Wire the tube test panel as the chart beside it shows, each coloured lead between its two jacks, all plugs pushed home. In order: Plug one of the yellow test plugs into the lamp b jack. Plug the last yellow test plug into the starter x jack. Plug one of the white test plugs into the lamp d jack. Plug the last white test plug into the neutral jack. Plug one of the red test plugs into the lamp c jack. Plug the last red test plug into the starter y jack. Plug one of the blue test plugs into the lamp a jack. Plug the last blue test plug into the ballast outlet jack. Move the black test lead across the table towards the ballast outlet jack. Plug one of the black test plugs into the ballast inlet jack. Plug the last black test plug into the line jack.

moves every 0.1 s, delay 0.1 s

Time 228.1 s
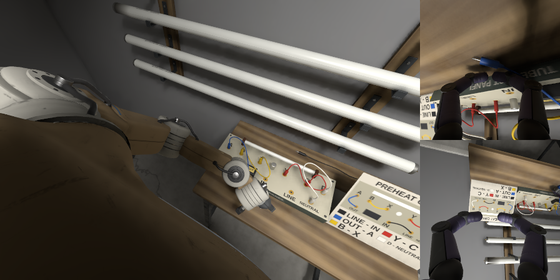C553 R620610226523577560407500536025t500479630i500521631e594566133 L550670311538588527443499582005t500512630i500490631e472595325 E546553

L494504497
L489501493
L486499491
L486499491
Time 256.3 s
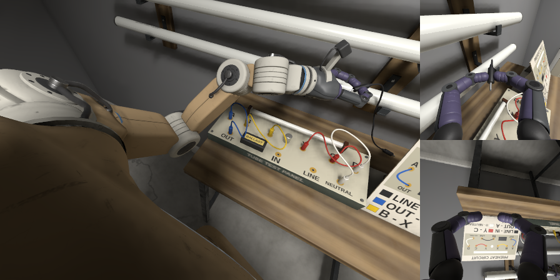C553 R617610223523577560407500536025t500479630i500521631e591567130 L588564338598517510510500401006t500513631i500490630e479592324 E546553

L501478499t500491495e505493505
L499491500500501498500e502498501
L498497500500501499500
hold
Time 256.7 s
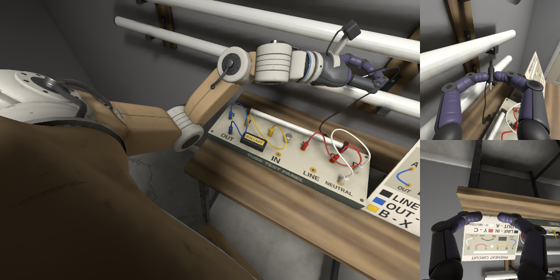C553 R617610223523577560407500536025t500479630i500521631e591567130 L589556338599511507507500400006t500513631i500490631e481589326 E546553

hold
hold
hold
L499499501
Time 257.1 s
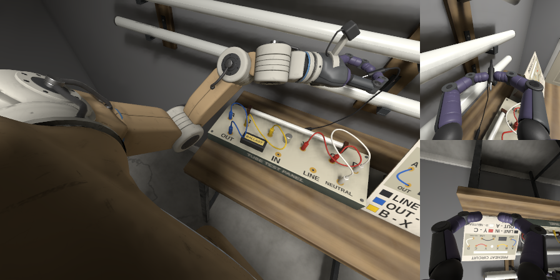C553 R617610223523577560407500536025t500479630i500521631e591567130 L589556338599511506506500400006t500513631i500490631e481589326 E546553

hold
hold
L498499500
hold
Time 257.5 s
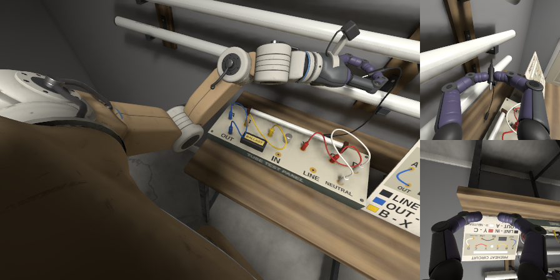C553 R617610223523577560407500536025t500479630i500521631e591567130 L589556338599511506506500400006t500513631i500490631e481589326 E546553

hold
R499497500 L499497500
R499493500e501495501 L499493500e502495498
R499487500e501489501 L498487500e503489496
R499481500e500483501 L498480500e503483495
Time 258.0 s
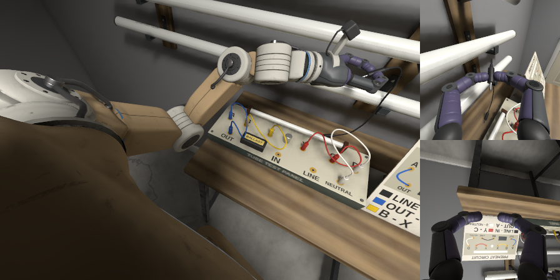C553 R617609223523577560407500536025t500479630i500521631e591567131 L589556338599511506506500400006t500513631i500490631e481589326 E546553

R498476499e501478500 L498476499e503479495
R499472499e503474500 L498472500e504476497
R499471500e504472500 L498471500e504475498
R499472500e503473500 L499472500e503475498
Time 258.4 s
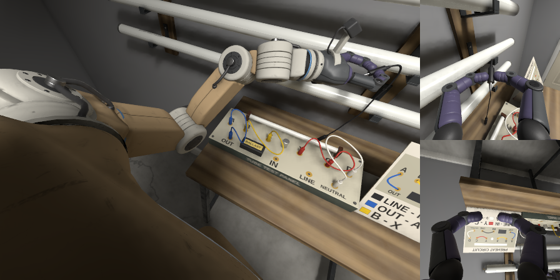C553 R618609224523576560407500536025t500479630i500521631e592567131 L590555339599510506506500400006t500513631i500490631e483589325 E546553

R498475500e501476500 L499475500e502477497
R498476500e501477500 L498476500e501478497
R499476500e501477500 L498476500e501478497
R499475500e501477500 L498476500e501477498
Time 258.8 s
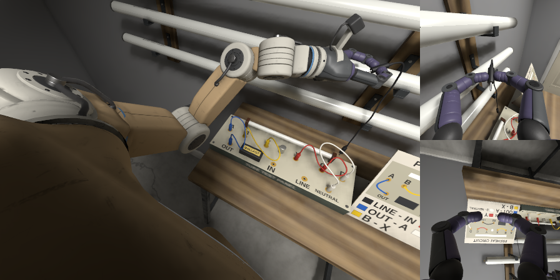C553 R618608225523576560407500536025t500479630i500521631e594566132 L590554339599510506506500400006t500513631i500490631e485588325 E546553

R499476500e500478500 L499477500e500478497
R498475499e501477500 L498476500e501477498
R498478499e500478500 L498478500e501479498
R498477500e501477500 L498476500e501478498
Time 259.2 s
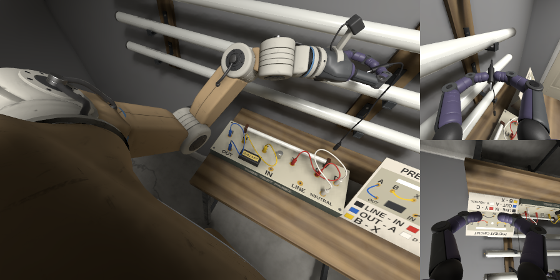C553 R619608225523577560407500536025t500479630i500521631e594566132 L591555340599511506506500400006t500513631i500490631e485588324 E546553

R499477500e501478501 L499477500e501478497
R499475500e501477501 L499476500e502477497
R499475499e501476500 L498476500e502477497
R498477499e501477500 L498477500e501478498
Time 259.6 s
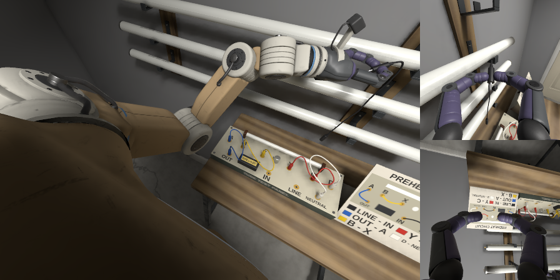C553 R619608226523577560407500536025t500479630i500521631e595566133 L592555340599510506506500400006t500513631i500490631e486588324 E546553

R498478500e501478500 L498478500e501479498
R498479500e500480501 L498480500e501480496
R499484500e497485501 L498485500e499483494
R499491499e498491500 L498491500e500490495
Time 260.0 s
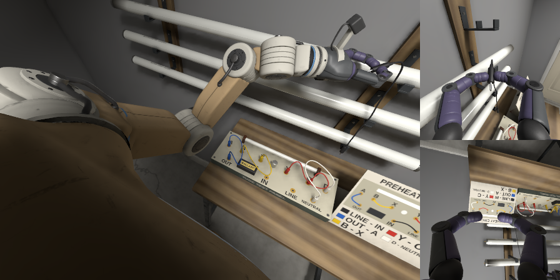C553 R620608226523577560407500536025t500479630i500521631e595565133 L592555341599511506506500400006t500513631i500490631e487589323 E546553

hold
R498499500
hold
hold
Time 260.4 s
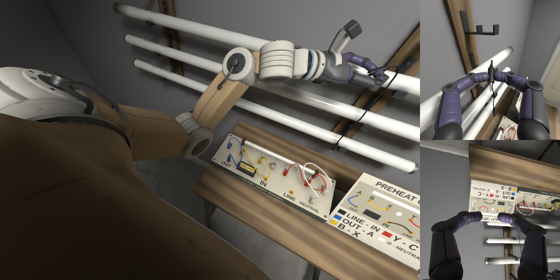C553 R620610226523577560407500536025t500479630i500521631e594567133 L592557341599511506506500400006t500513631i500490631e487590322 E546553

hold
hold
hold
hold
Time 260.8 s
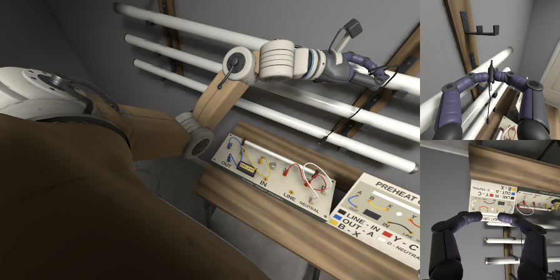C553 R620610226523577560407500536025t500479630i500521631e594567133 L592557341599511506506500400006t500513631i500490631e487590322 E546553

hold
hold
hold
hold
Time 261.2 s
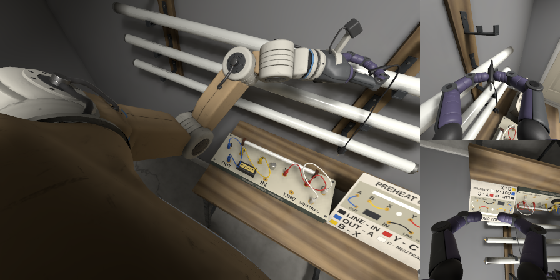C553 R620610226523577560407500536025t500479630i500521631e594567133 L592557341599511506506500400006t500513631i500490631e487590322 E546553

hold
hold
hold
hold
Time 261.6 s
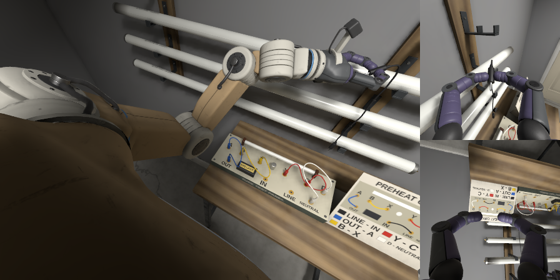C553 R620610226523577560407500536025t500479630i500521631e594567133 L592557341599511506506500400006t500513631i500490631e487590322 E546553

hold
hold
hold
hold
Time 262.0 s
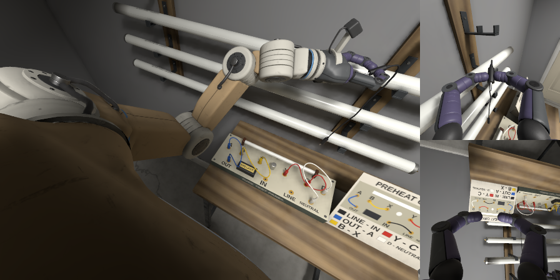C553 R620610226523577560407500536025t500479630i500521631e594567133 L592557341599511506506500400006t500513631i500490631e487590322 E546553

L498495498500501498500
L498490496500501495500
L497484493500503492500
L497480490500504490500
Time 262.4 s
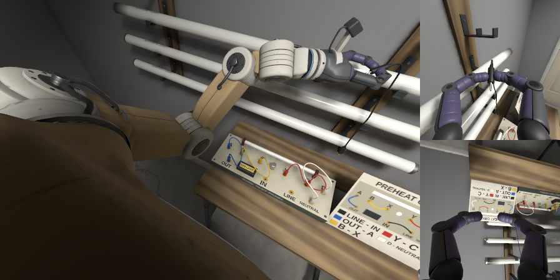C553 R620610226523577560407500536025t500479630i500521631e594567133 L592555340600508506506500400006t500513631i500490631e487590321 E546553

L497476486500505487500
L497472482500507485500
L498472477499508486500
L499474475499509488500
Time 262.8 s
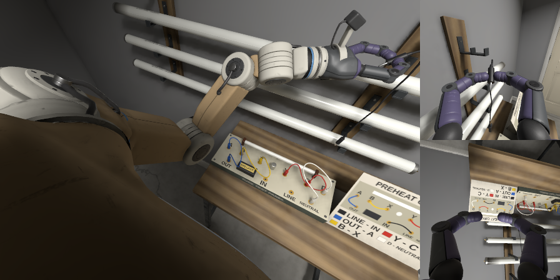C553 R620610226523577560407500536025t500479630i500521631e594567133 L591546334600491498498500400006t500513631i500490631e487592318 E546553

L500477469499510489500
L501481464499511491500
L503485457499513494500
L505489452499514496500
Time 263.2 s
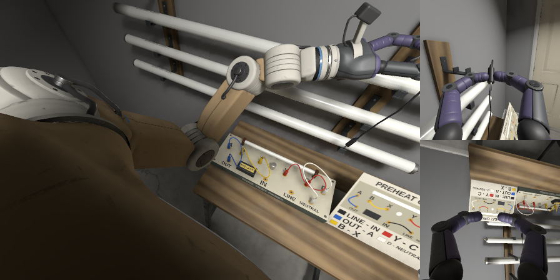C553 R620610226523577560407500536025t500479630i500521631e594567133 L592536322596477486485499401006t500513631i500490631e491592314 E546553

L506495450500514497500
L506500449501514498500
L506505452501514500500
L506510455501513502500
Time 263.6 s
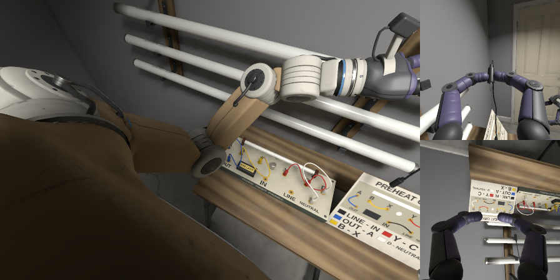C553 R620610226523577560407500536025t500479630i500521631e594567133 L595534301590473467466500406006t500513631i500490631e495591309 E546553

R498498500 L505515461502512503500
L504518467502510503500
L503522473503508505500
L502525477503506506500
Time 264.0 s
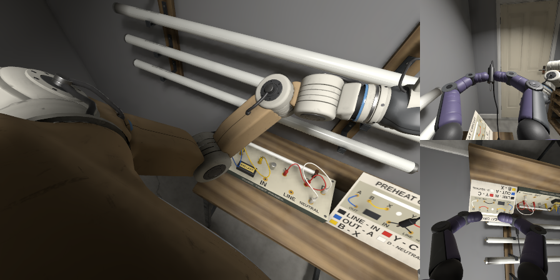C553 R620610226523577560407500536025t500479630i500521631e594566133 L598540285585476452451501413006t500513631i500490631e497591306 E546553

L502531482505504508500
L501536486506503510500
L501544489507502511500
L500548492507500512500t500490494
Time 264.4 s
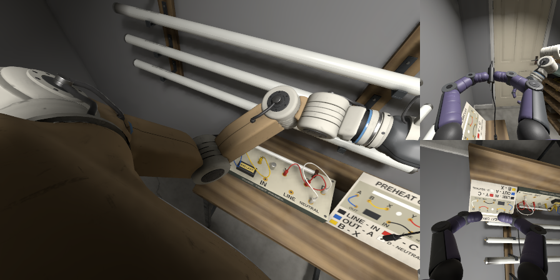C553 R620610226523577560407500536025t500479630i500521631e594566133 L599553276583489446445500416006t500513631i500490631e497592305 E546553

L500550495507498512500t500491494
L499547497507497511500t500489493i500515492
L499542498506496509500t500488492i500517490
L499537499506496508500i500516490
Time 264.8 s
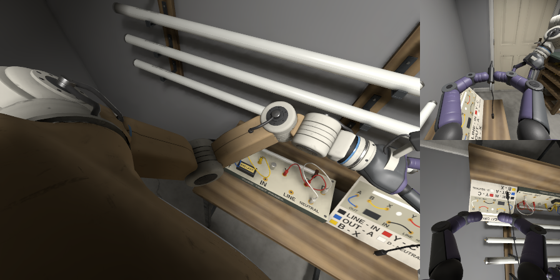C553 R620610226523577560407500536025t500479630i500521631e594566133 L600574274584507447447499415006t500513631i500490631e493595305 E546553

L499531499505497507500t500490493i500514492
L498525499504497506500t500490494
L498518500t500491494i500512493
L498513500
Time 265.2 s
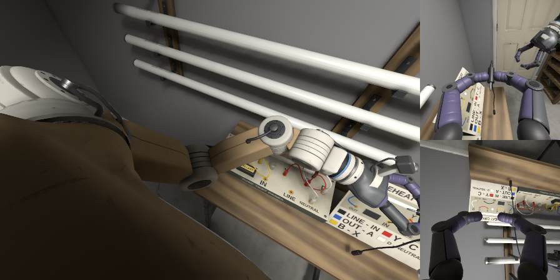C553 R620610226523577560407500536025t500479630i500521631e594566133 L600588273585519452451500413006t500513631i500490631e490597303 E546553

L499508500
L499505500
L498503500
L498503500
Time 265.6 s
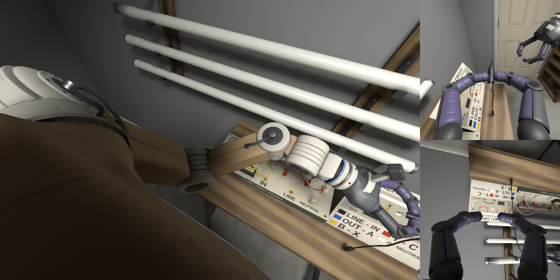C553 R620610226523577560407500536025t500479630i500521631e594566133 L600593273586520452451500413006t500513631i500490631e489598302 E546553

L498503500
L498503500
L498503500
L499503500
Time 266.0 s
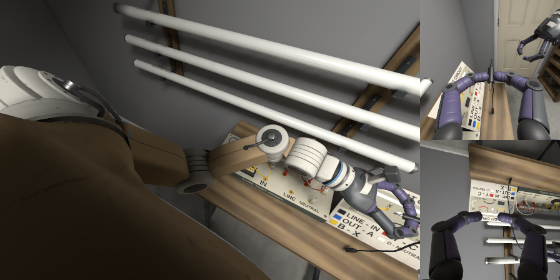C553 R620610226523577560407500536025t500479630i500521631e594566133 L600595273586520452451500413006t500513631i500490631e488599302 E546553

L499504500
L498503500
L498503500
L498502500
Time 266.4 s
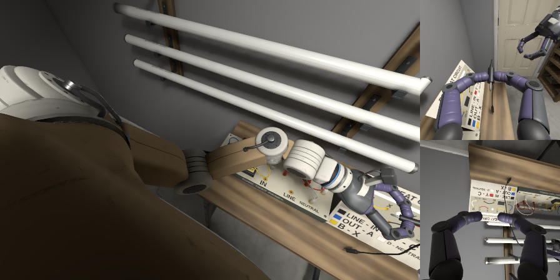C553 R620610226523577560407500536025t500479630i500521631e594566133 L600597273586520452451500413006t500513631i500490631e488599301 E546553

L499501500
hold
hold
L498499500
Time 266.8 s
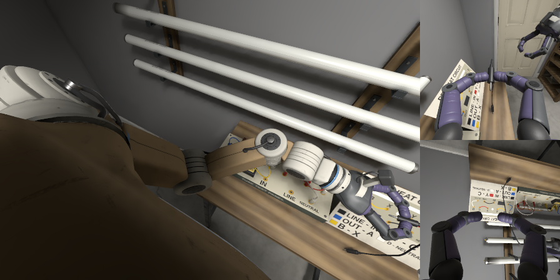C553 R620610226523577560407500536025t500479630i500521631e594566133 L600598273586520452451500413006t500513631i500490631e488599301 E546553

L497499501500500501500
L493499503
L487499507501499501500
L481501510501499502500
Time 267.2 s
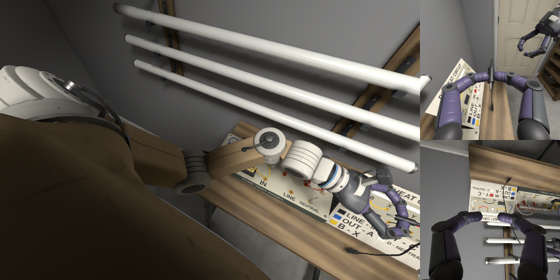C553 R620610226523577560407500536025t500479630i500521631e594566133 L599598274585521453451500413006t500513631i500490631e487599301 E546553

L477502513502500503500
L475503515502500503500
L473505515501499503500t500489493i500515491
L470508516501499503500t500488492i500517490
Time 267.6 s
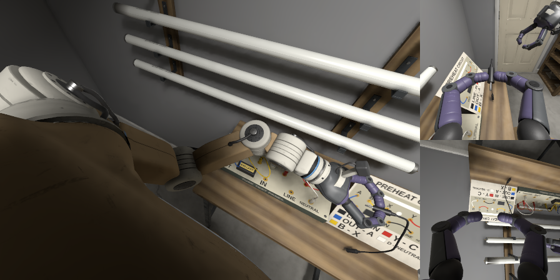C553 R620610226523577560407500536025t500479630i500521631e594566133 L590600280585526454453500412006t500513631i500490631e481601304 E546553

L469510518502499504500t500486491i500519488
L468514519503500504500t500485489i500521485
L467518519503500505500t500483488i500523483
L466522520502500505500i500524482
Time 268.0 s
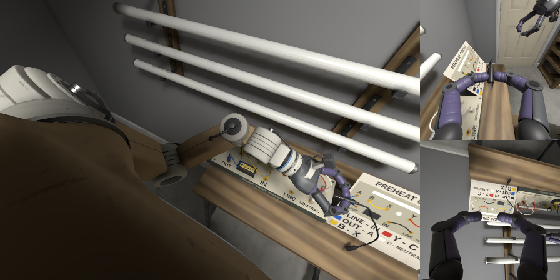C553 R620610226523577560407500536025t500479630i500521631e594567133 L578605287584532456454501411006t500513631i500490631e471604308 E546553

L465525520502499505500
L465528520503499505500t500484489i500523484
L466530519503500505500t500488492i500518489
L467532518502501505500t500491494i500512493
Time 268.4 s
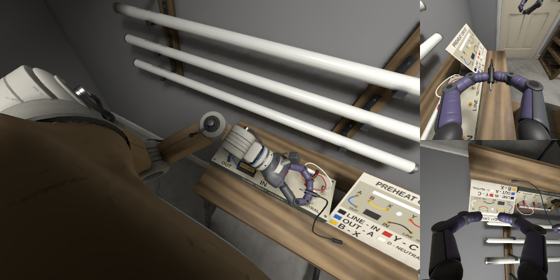C553 R620610226523577560407500536025t500479630i500521631e594567133 L564617295582540459455501411006t500513631i500490631e458605312 E546553

L468533517502501505500
L468534516503501505500
L470535515503501505500
L470537514502502505500
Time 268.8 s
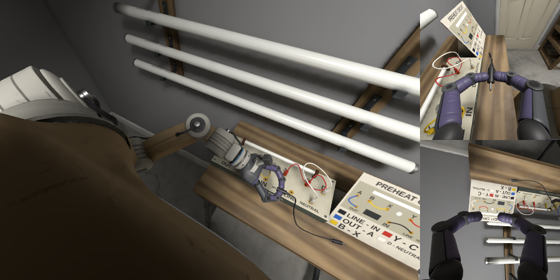C553 R620610226523577560407500536025t500479630i500521631e595567133 L552631302579547459454500411006t500513631i500490631e447604313 E546553

L471538513502503504500
L472537511502504504500
L472538510502505504500
L470538509502506503500
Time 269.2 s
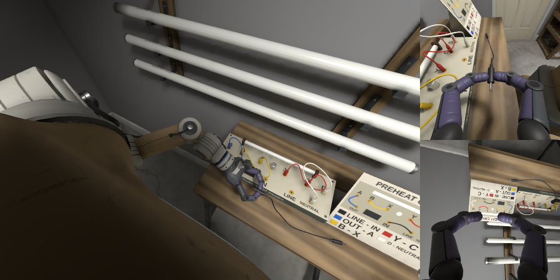C553 R620610226523577560407500536025t500479630i500521631e595567133 L540646307574552457450500414006t500513631i500490631e441602315 E546553

L469538507502507502500i500514492
L468535506502508501500t500489492i500516490
L468533506501509500500t500487491i500518488
L471526508501508500500t500486490i500520486
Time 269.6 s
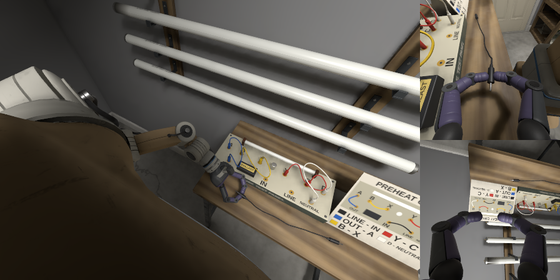C553 R620610226523577560407500536025t500479630i500521631e595567133 L528662310568554451441501419006t500513631i500490631e439600318 E546553

L475520508500507501500t500484489i500522484
L482513507500505501500t500483488i500524482
L487509506499504501500t500484489i500523484
L492505504t500488492i500518489
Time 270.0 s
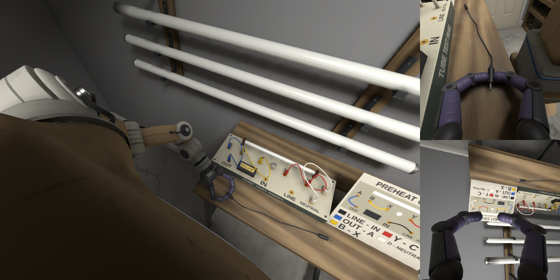C553 R620610226523577560407500536025t500479630i500521631e595567133 L519670312563554445434501425006t500513630i500490631e443598324 E546553

Lt500492495i500513493
hold
hold
hold
hold
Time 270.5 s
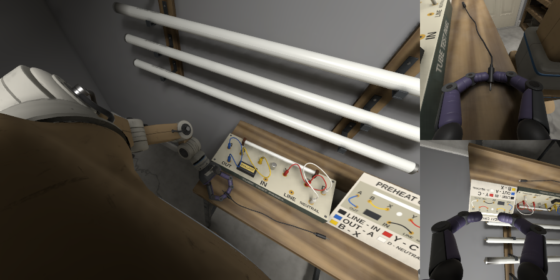C553 R620610226523577560407500536025t500479630i500521631e595567133 L518671313562554444433500426006t500513631i500490631e445597325 E546553

L500499499
hold
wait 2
Lt500496498i500507497
Lt500500499i500501500
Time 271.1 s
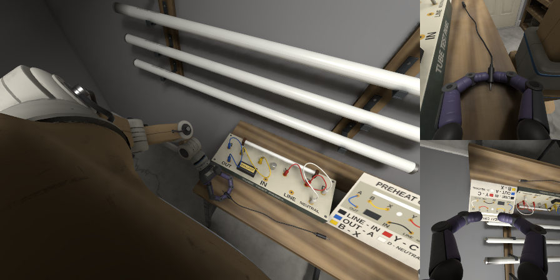C553 R620610226523577560407500536025t500479630i500521631e595567133 L518671313562554444433500426006t500513631i500490631e445597325 E546553

Lt500502500i500498500
Lt500504500i500496500
Lt500508500i500491499
Lt500507499i500491499
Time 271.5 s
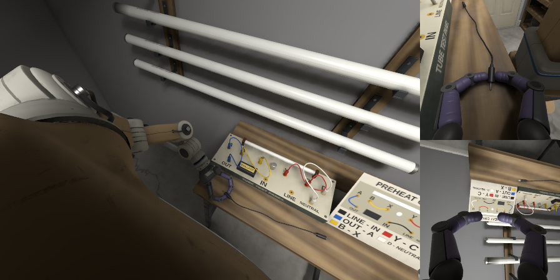C553 R620610226523577560407500536025t500479630i500521631e595567133 L518671313562554444433500426011t500516631i500488631e445597325 E546553

Lt500502499i500494500
Li500498500
L499493500t500498500
L498483501
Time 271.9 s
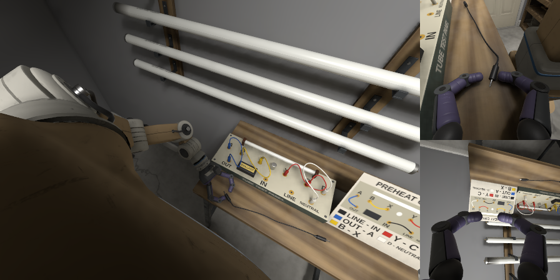C553 R620610226523577560407500536025t500479630i500521631e595567133 L518671313562554444433500426024t500521630i500481630e445597325 E546553

L498478501503500503500t500499500
L499479499507498508500
L501482497511497514500
L503481496515495519500
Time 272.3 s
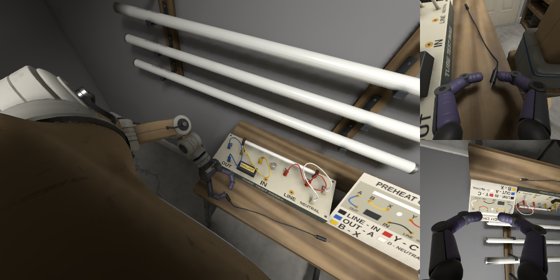C553 R620610226523577560407500536025t500479630i500521631e595567133 L518665313560560447434500425022t500520630i500481630e438597324 E546553

L505480497517494521500
L504481497517494520500e514493515
L503486498513496514500e518491519
L501492500507498507500
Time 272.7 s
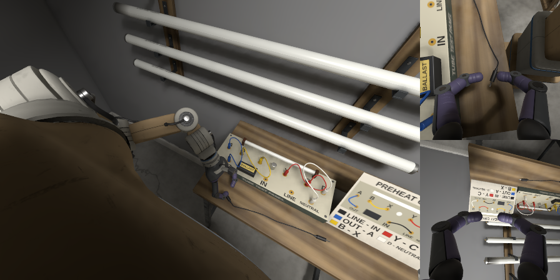C553 R620610226523577560407500536025t500479630i500521631e595567133 L519658313543584467440499420022t500520630i500481630e437596325 E546553

L499497500
hold
hold
hold
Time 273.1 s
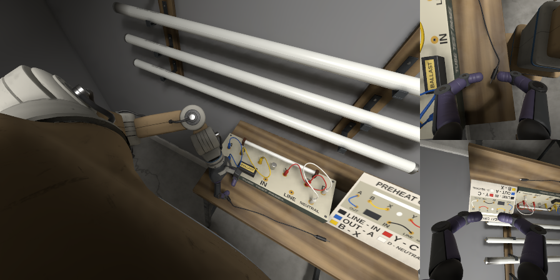C553 R620610226523577560407500536025t500479630i500521631e595567133 L519656313538588473441501419022t500520630i500481630e440594328 E546553

R499503508500504500500t500498500i500502500 L498491509504505498500t500501500i500499500e499491510
R499507517499508501500 L497482519510511496500e496481521
R498511525498512501500 L495471533518519493500e492468531
R498513527498515501500e526514544 L492464541523525492500t500501500e487459534
